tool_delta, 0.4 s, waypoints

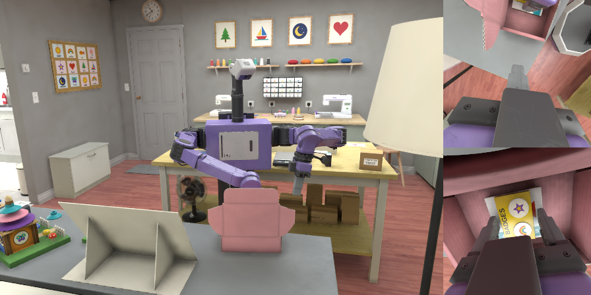R 98 652 1139, -2 98 -19, -100 0 7, 71. L 271 467 1132, -16 99 -3, 0 3 100, 0. Base. Camera 1465, -1 25 97, 100 2 0

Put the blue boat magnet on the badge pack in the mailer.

R511502444500500500500 L500500500500500500501 B500500500
